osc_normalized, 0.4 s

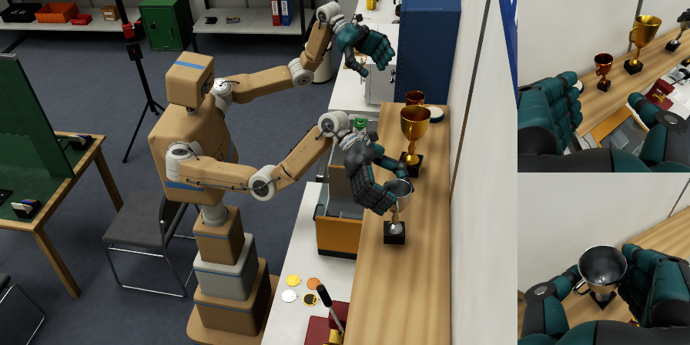R 808 -420 780, 70 -55 -45, -62 -79 0, 64, tips 0 -49 180, 43 41 184, 14 41 184, -14 41 184, -43 41 184. L 691 211 813, 70 -51 -50, -59 -81 0, 88, tips 0 58 180, 43 -56 184, 14 -56 184, -14 -56 184, -43 -56 184. Camera 821 -1448 1794, -27 70 -66, 96 26 -12

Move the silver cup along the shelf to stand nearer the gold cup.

[0.117, 0.454, -0.007, -0.001, -0.007, 0.163, 0.38, 0.000, 0.000, 0.000, 0.000, 0.000, 0.000, 0.000, 0.000, 0.000, 0.000, 0.000, 0.000, 0.000, 0.000, 0.000, 0.002, 0.005, -0.002, 0.000, 0.000, 0.000, -0.14, 0.000, 0.000, 0.000, 0.000, 0.000, 0.000, 0.000, 0.000, 0.000, 0.000, 0.000, 0.000, 0.000, 0.000, 0.000]
